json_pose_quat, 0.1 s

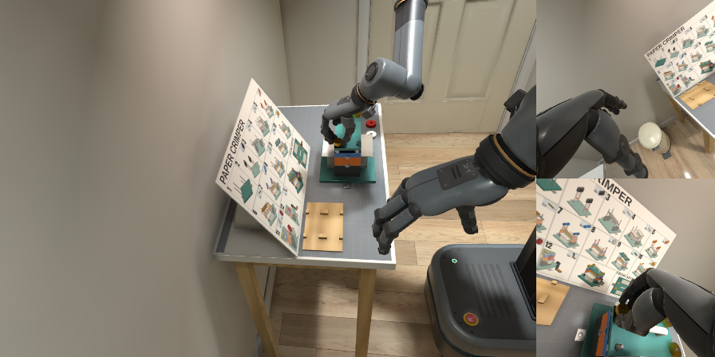R 587 -42 945, 0 1 -100, 92 -39 0, 17, tips 16 29 123, 25 64 125, 6 61 124, -14 42 56. L 478 426 1160, 0 0 -100, -100 -1 0, 96, tips 17 13 122, 29 -106 123, 6 -107 125, -18 -107 121. Base. Camera 604 778 1609, 17 -70 -69, -99 -10 -14
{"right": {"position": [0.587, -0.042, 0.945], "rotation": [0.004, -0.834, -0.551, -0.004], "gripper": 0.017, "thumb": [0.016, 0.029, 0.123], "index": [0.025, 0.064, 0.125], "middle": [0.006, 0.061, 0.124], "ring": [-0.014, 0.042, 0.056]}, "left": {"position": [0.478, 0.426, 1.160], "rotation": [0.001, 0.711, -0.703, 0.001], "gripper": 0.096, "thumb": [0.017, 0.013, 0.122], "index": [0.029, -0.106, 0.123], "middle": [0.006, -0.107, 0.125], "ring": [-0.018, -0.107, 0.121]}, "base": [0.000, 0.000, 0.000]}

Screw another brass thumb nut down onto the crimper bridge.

{"right": {"position": [0.590, -0.041, 0.945], "rotation": [0.000, -0.938, -0.347, -0.003], "gripper": 0.002, "thumb": [0.019, 0.041, 0.120], "index": [0.025, 0.058, 0.123], "middle": [0.006, 0.057, 0.123], "ring": [-0.013, 0.042, 0.057]}, "left": {"position": [0.478, 0.427, 1.158], "rotation": [0.002, 0.711, -0.703, 0.001]}}
